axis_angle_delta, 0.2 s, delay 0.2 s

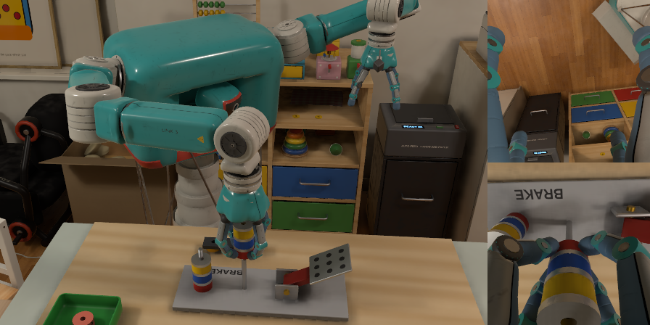R 608 -206 115, 0 0 -100, 99 12 0, 28, tips 0 -21 122, 21 0 122, 0 21 122, -20 0 122. L 353 322 182, 0 0 -100, 0 -100 0, 126, tips 0 73 123, 73 0 123, 0 -73 123, -73 0 123. Camera 1215 -562 684, -75 44 -50, 52 86 -2

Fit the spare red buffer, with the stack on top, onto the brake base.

right position: 0.0 0.0 -1.5; gripper: 1.3; thumb: 0.0 1.3 -0.7; index: -2.0 -0.2 -1.0; middle: 0.0 -2.0 -1.0; ring: 1.9 -0.2 -1.0
left position: 0.0 0.0 0.0
